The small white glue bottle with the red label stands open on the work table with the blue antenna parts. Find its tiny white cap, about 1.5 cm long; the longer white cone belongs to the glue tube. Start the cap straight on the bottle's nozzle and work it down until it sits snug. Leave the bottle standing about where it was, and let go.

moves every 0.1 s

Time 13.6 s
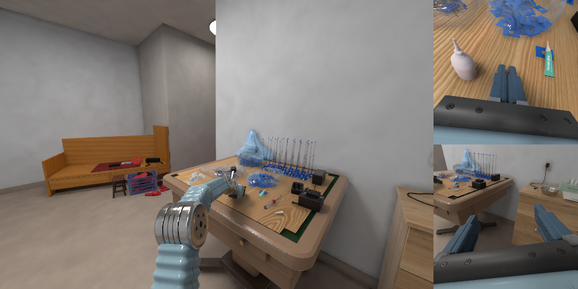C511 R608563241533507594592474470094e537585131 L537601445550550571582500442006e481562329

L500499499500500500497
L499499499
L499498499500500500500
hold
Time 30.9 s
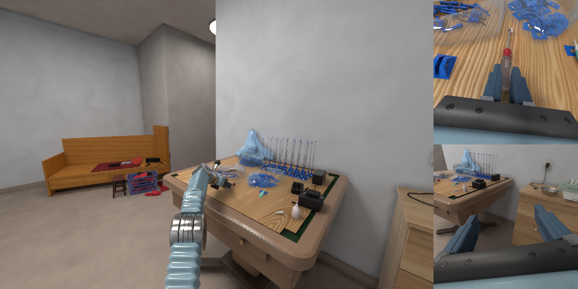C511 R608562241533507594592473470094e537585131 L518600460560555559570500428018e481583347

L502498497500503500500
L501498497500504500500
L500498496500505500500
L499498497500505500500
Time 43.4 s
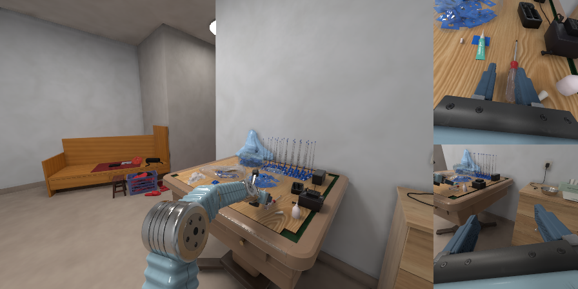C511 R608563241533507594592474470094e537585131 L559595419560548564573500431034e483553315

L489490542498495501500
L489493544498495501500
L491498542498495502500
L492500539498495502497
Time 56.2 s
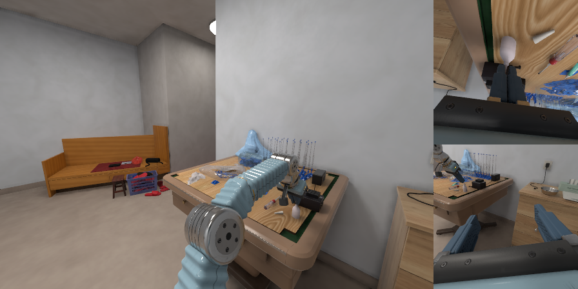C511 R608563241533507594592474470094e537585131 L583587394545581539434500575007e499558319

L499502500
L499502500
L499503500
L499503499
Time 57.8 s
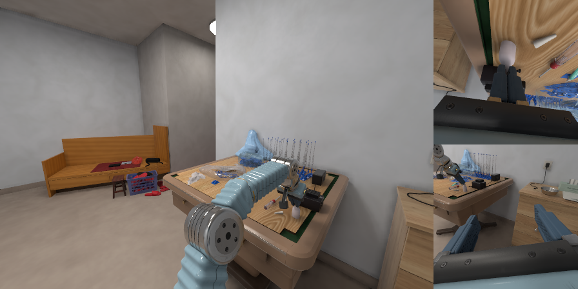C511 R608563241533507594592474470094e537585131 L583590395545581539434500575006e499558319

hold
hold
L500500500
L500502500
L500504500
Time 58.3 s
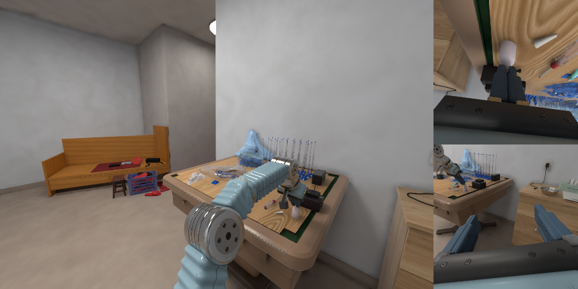C511 R608563241533507594592474470094e537585131 L583590395545580539434500575006e499558319

L499505500
L499506500
hold
L500503501
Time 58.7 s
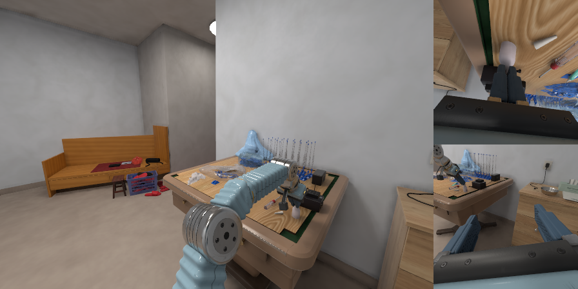C510 R608563241533507594592474470094e537585131 L583590395546580540434500575006e499557319

L500501501
L500499501
L500497500
L500496500
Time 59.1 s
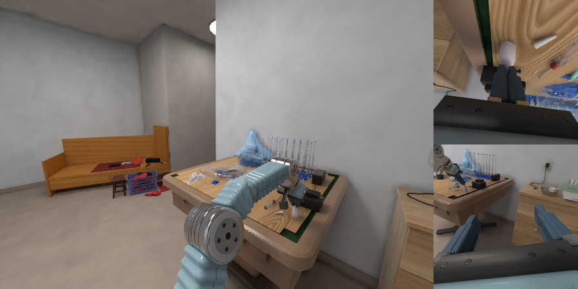C511 R608563241533507594592474470094e537585131 L583590395545581539434500575006e499558319

L499495499
hold
hold
hold
L500500500
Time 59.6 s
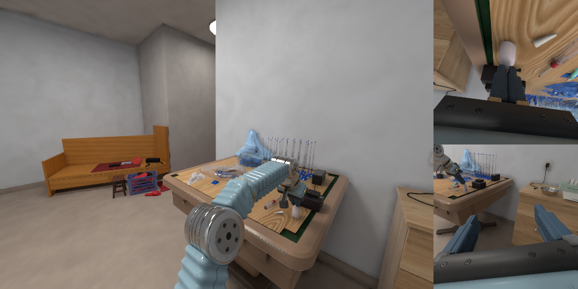C511 R608563241533507594592474470094e537585131 L583589395545581539434500575006e499558319

L500501500
L499501500
L499500500500500500540
L499499500500500500540
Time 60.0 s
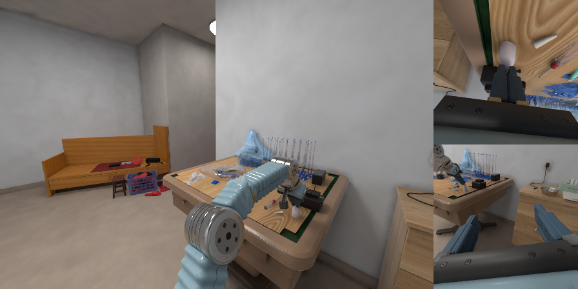C511 R608563241533507594592474470094e537585131 L583590395545581539434500575011e499558319

L499499499500500500540
L499499499500500500531
hold
hold
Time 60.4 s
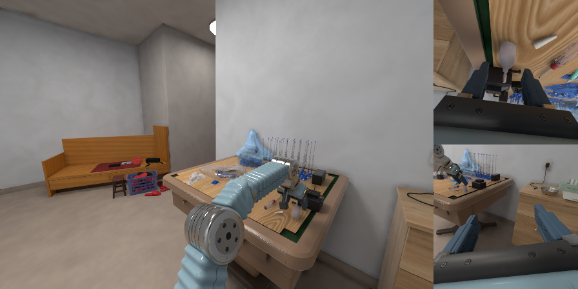C511 R608563241533507594592474470094e537585131 L583590395544581539434500575057e499558319

L500499500501500499500
L501502502503500497500
L503506503505500495500
L505512505506500493500
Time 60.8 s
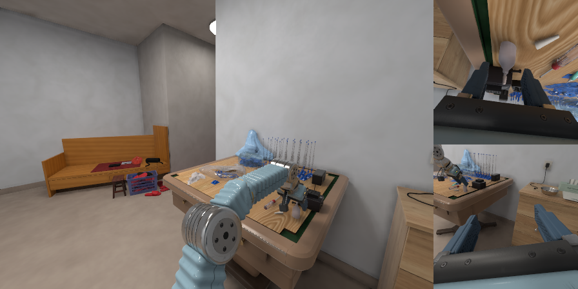C511 R608563241533507594592474470094e537585131 L584592396547578542434500575057e498557318

L506516506508500491500
L506516506508500491500
L505513504506500493500
L503508503505500495500
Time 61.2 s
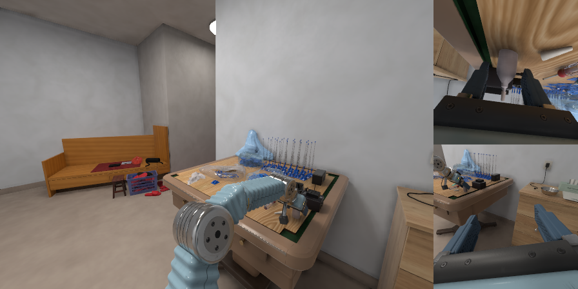C511 R608563241533507594592474470094e537585131 L587598398555568549434500575057e494556317

L502505502503500496500
L501501501
L500500500501500499500
hold
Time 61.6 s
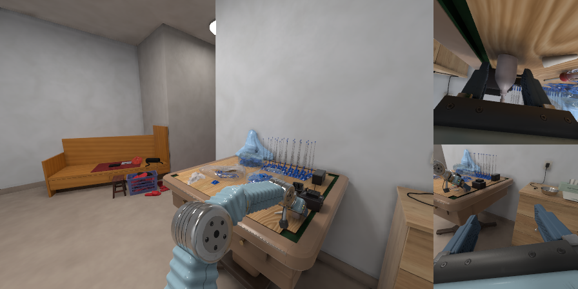C511 R608563241533507594592474470094e537585131 L588600399557564551434500575057e493556317

L499498499
hold
L499497500500501500496
hold
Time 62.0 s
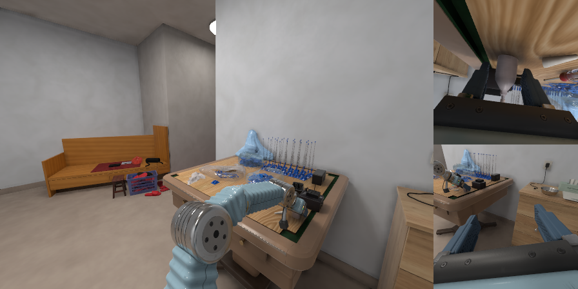C511 R608563241533507594592474470094e537585131 L588600399558564551434500575053e493556317

L498495500499500500496
L497492500499498500500
L495486502500497500496
L491481504500496500500
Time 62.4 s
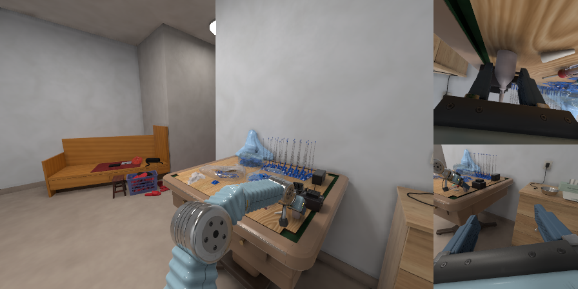C511 R608563241533507594592474470094e537585131 L587597399557565551433500574045e493555317

L484477510500496499496
L476478516500495500500
L468481524500494500496
L464485528500494500500
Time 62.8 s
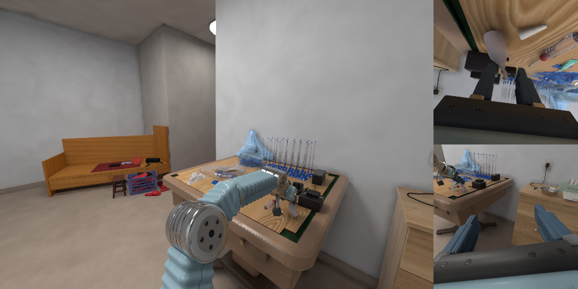C511 R608563241533507594592474470094e537585131 L578589405553565555428500570037e491555317

L460490533500494500496
L459493534501495500500
L460496534501495500496
L460498535500494500500
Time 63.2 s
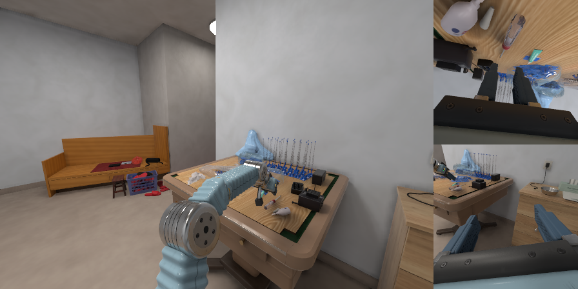C511 R608563241533507594592474470094e537585131 L563587418549564559423500564029e487556320

L461501535500494500496
L462503536500494500500
L463504536500494500496
L463505536500494500500
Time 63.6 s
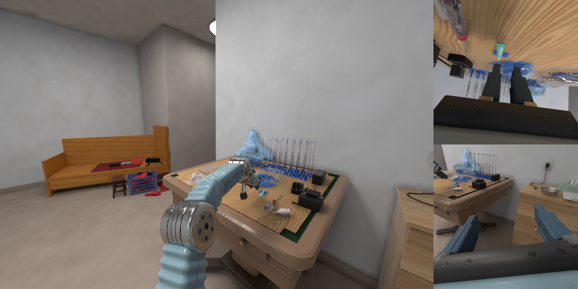C511 R608563241533507594592474470094e537585131 L548588433544565562418500558021e486560326

L464507535501494500496
L466508534501494500500
L469509532501495500496
L473509529500495500500
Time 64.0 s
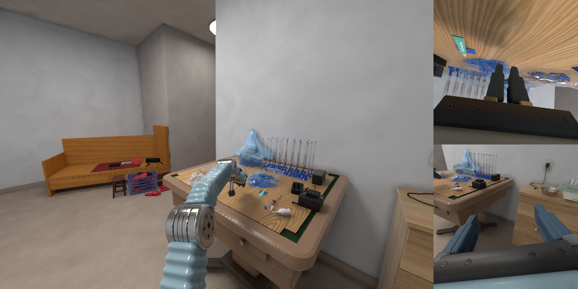C511 R608563241533507594592474470094e537585131 L534592447539565565414500551013e486567334

L477510525500494500497
L481510520501495500500
L485510515501496500497
L489509510501496500500
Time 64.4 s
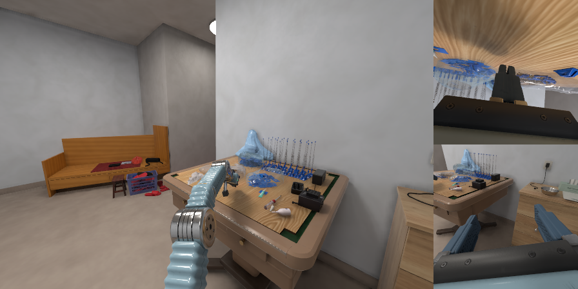C511 R608563241533507594592473470094e537585131 L526597456535564568411500546001e486573339

L494508506500497500500
L497504502500498500500
L499501501
hold
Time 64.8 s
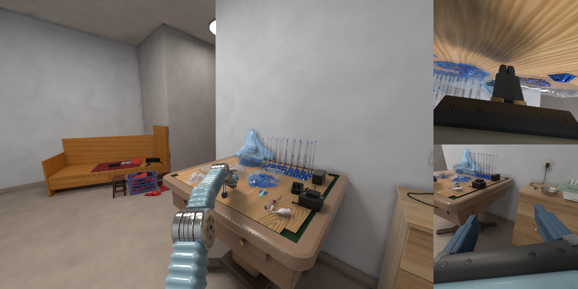C511 R608563241533507594592473470094e537585131 L525600458533565569410500543001e487574340

hold
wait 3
L500498498
hold
hold
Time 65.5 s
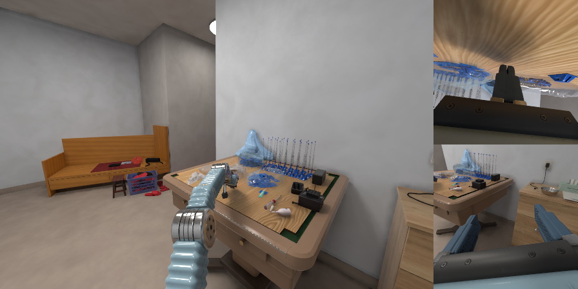C511 R608563241533507594592473470094e537585131 L525600457533565569410500543001e487574340

L500498499
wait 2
L501493495500503500512
L503489489499507501520
L507484480499512502500
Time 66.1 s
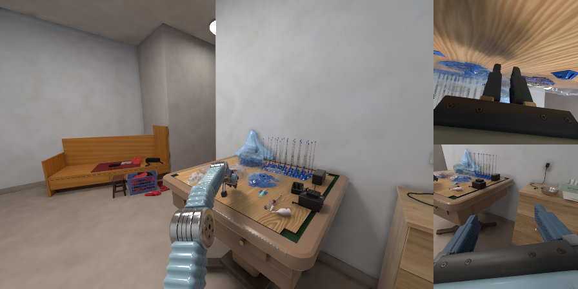C511 R608563241533507594592473470094e537585131 L526597455536565566412500548021e486573340

L513484473498515503510
L521484464498517503500
L527485458497518503508
L531487454497519503500
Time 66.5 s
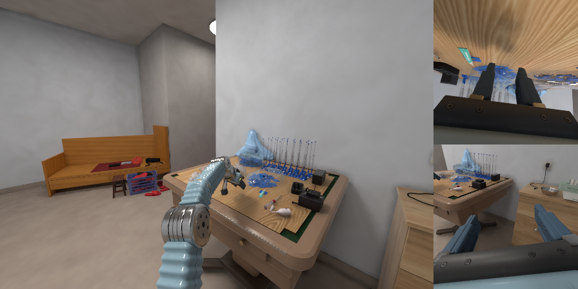C511 R608563241533507594592474470094e537585131 L534592441547569555426498567037e483568335

L534489454497520504509
L535492454497520504500
L536494455497520504508
L536495455498519503500
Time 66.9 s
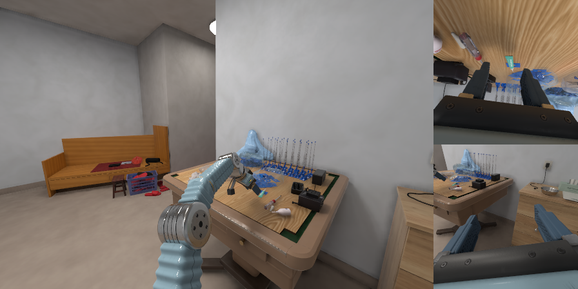C511 R608563241533507594592474470094e537585131 L548589423556573538447497585054e483563330

L536497456497519503500
L535499458497519503500
L533501462497520504500
L530503467498518503500
